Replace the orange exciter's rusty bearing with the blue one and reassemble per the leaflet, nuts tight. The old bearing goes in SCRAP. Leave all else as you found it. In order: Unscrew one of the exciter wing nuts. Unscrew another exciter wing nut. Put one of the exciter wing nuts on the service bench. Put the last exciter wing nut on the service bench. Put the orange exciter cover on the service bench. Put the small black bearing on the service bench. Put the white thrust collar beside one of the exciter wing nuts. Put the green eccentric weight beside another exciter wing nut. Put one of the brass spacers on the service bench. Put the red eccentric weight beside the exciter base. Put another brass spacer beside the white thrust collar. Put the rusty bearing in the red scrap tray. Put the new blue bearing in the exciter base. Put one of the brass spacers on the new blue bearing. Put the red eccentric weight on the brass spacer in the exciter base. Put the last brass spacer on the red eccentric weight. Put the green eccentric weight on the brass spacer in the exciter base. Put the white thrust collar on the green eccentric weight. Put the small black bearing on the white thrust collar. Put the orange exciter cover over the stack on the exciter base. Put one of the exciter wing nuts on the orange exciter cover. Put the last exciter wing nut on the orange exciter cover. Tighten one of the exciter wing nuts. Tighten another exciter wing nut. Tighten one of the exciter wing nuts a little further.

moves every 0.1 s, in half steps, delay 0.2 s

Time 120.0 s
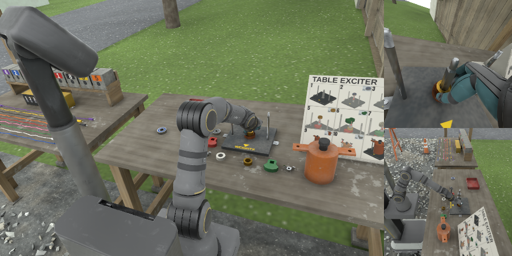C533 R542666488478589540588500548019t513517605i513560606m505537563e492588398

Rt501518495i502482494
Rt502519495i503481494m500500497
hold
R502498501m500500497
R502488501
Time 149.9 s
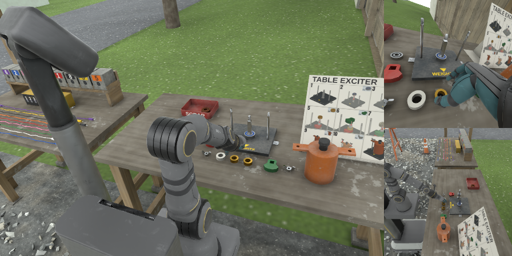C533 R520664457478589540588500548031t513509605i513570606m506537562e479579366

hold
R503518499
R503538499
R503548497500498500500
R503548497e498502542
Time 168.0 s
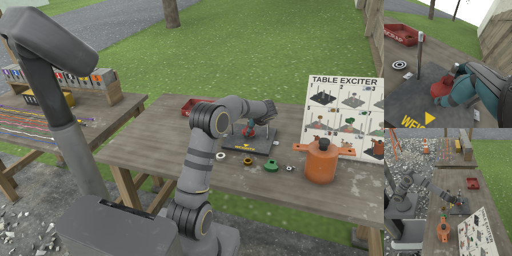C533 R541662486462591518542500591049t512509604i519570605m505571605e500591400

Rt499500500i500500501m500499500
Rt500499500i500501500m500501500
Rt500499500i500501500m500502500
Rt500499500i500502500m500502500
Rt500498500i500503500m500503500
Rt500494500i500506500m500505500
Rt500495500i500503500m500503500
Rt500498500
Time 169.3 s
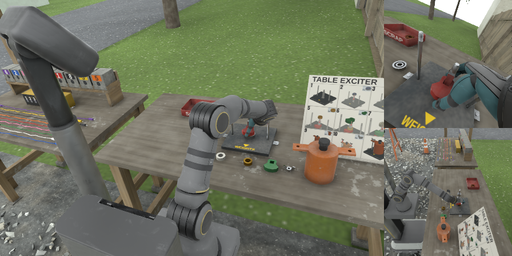C533 R541661486462591518542500591064t513501605i520578606m505578605e500591400

R503402497t500505500i500496500m500495500
R507406492499500497500i500491500
R513428475496500492500i500496500m500495500
R516456450492500486500t500505500i500497500m500495500
R511486419490500481500t500502500i500500499m500499500
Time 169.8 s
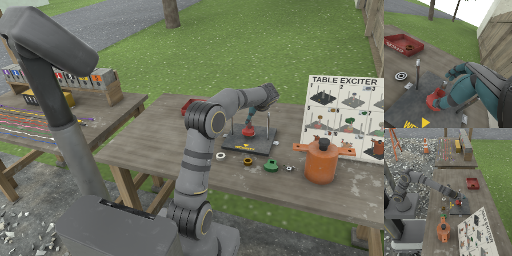C533 R542645486463591518542499591056t513504605i520573606m505574605e498589397

R499514393488500474500t500510500i500495500m500496500
R482538381485500471500t500502500i500498500m500498500
R467556379484500469500t500508499i500495500m500495499
R458574393484500469500t500498500i501500500m500500501
R451586412484500469500i500501500m500501500
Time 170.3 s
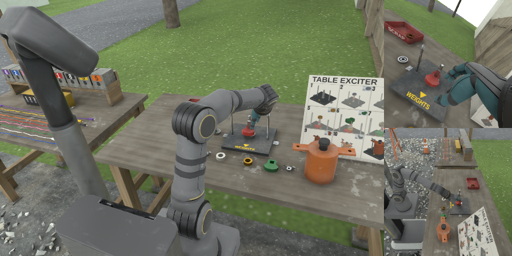C533 R542645467478597511543499590046t513511605i520569605m505569605e491583386

R454588439485500471500
R462576465487500478500i500501500
R473554486492500486500
R484530496496500492500
hold
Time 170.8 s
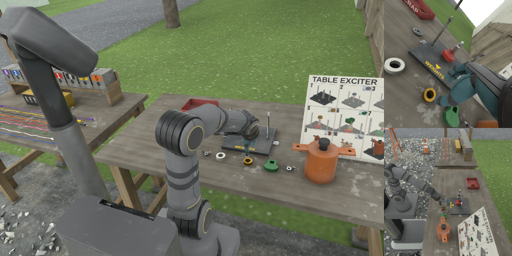C533 R534661452498600501543500590047t513510605i520569605m505570605e483579372

R500504500
hold
hold
R503518499497500501500
R503538497
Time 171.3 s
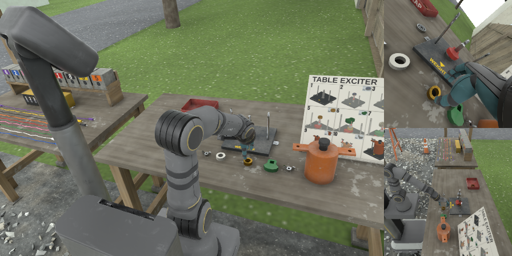C533 R533664452500600501543499590047t513510605i520569605m505570605e483579372

R501548496
R501546496
R501538498
R501532498
R503520499
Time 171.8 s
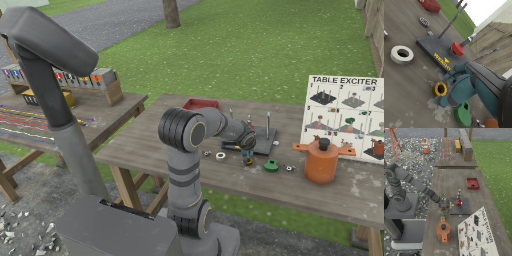C533 R533671451500600500543501590047t513510605i520569605m505570605e485580375

hold
R502502501
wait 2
Rt500505500i500495500m500495500
hold
Rt500505500i500495500m500495500
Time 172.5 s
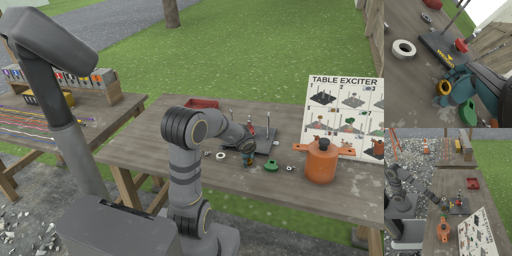C533 R533674451500600500543501590047t513510605i520569605m505570605e486580377

Rt500504500i500495500m500495500
Rt500504500i500495500m500495500
Rt500504500i500495500m500495500
Rt500504500i500495500m500496500
Rt499500500i500495500m500495500
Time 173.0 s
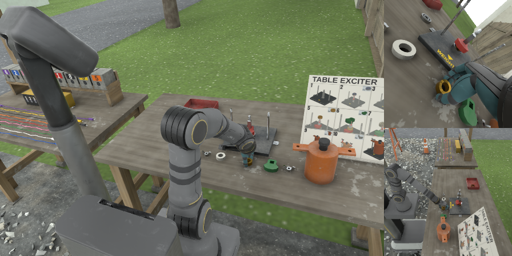C533 R533674451500600500543500590033t513516605i520562605m505562605e486580377

Rt500505499i500498499m500499499
Rt501513497i499496498m500496498
Rt502521495i499493498m500494498
Ri499491498m500492498
Ri499490498m500491497
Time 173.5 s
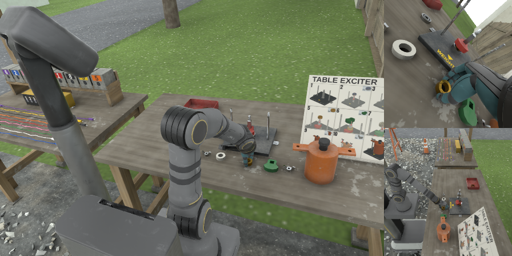C533 R533674451500600500543501590028t513518605i520559605m505559605e486580377

Rt501518495
R500490500
R500470500t501513497i499493499m499493498
R502446505500498500500
R504424512
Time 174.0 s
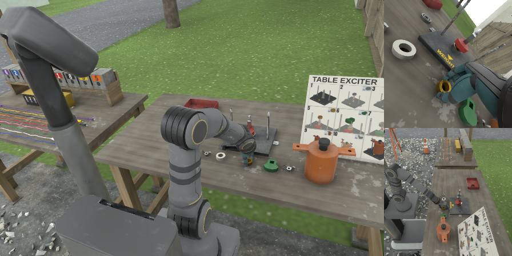C533 R533674451500600500543501590027t513519604i521558605m506559605e485580376

R509408529
R512398549t502515497i498492498m500492498
R519400571t502517495i498491497m500491497
R522408587t502519495i498490497
R525418601
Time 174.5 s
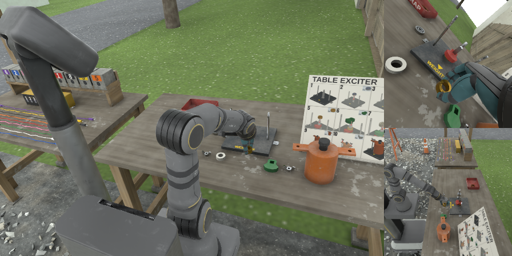C533 R534659455500600500542500591027t513519605i520559606m505559605e484580373

R526428610
R525442611
R524456609
R523474596
R517492575
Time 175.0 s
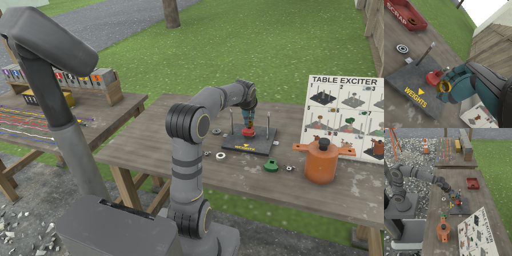C533 R539643475500600499542501591027t513519605i519558605m505559605e488582386

R513504547
R506506524
hold
hold
hold
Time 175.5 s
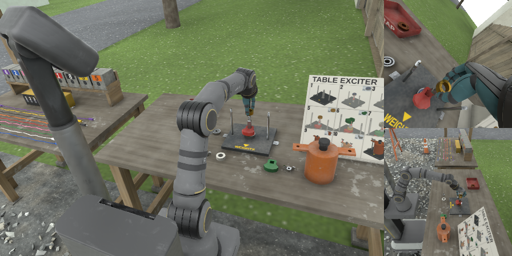C533 R542640489500600499542501591027t513519605i519558605m505559605e492588398

hold
R501510498
R499522497500502500500
R499532497
R500538500
R500546500
